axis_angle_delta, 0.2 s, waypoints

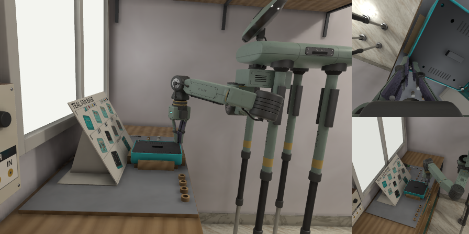R 530 140 854, 0 0 -100, 90 43 0, 7. Base. Camera 600 1152 1144, -5 -98 -19, -100 4 6

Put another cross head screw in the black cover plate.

position: 0.3 0.0 -0.1; rotation: 0.00 0.00 -1.00 28.7; gripper: 0.0
base: 0.0 0.0 0.0
